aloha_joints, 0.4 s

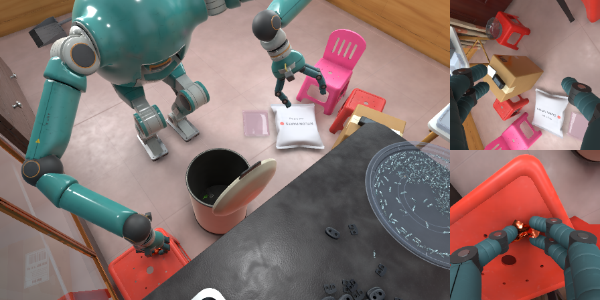R joints 75 65 -38 83 66 -80 -33, 603 -347 307, 0 1 -100, 46 89 1, 13, tips 0 -18 146, 12 13 147, -12 13 147. L joints 149 81 -89 127 -110 95 -54, 605 237 655, 54 28 -79, -48 -67 -57, 88, tips 0 53 146, 12 -52 147, -12 -52 147. Torso joints 72. Camera 913 -301 1242, -43 33 -84, 62 79 0
[2.608, 1.413, -1.561, 2.220, -1.922, 1.656, -0.946, 0.70, 0.000, 0.053, 0.146, 0.012, -0.052, 0.147, -0.012, -0.052, 0.147, 1.311, 1.142, -0.656, 1.446, 1.151, -1.396, -0.582, 0.11, 0.000, -0.018, 0.146, 0.012, 0.013, 0.147, -0.012, 0.013, 0.147, 0.072]

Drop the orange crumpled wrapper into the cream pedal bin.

[2.608, 1.412, -1.561, 2.219, -1.922, 1.656, -0.946, 0.70, 0.000, 0.053, 0.145, 0.012, -0.052, 0.147, -0.012, -0.052, 0.147, 1.308, 1.139, -0.655, 1.442, 1.153, -1.388, -0.586, 0.00, 0.000, -0.009, 0.146, 0.012, 0.005, 0.147, -0.012, 0.005, 0.147, 0.072]
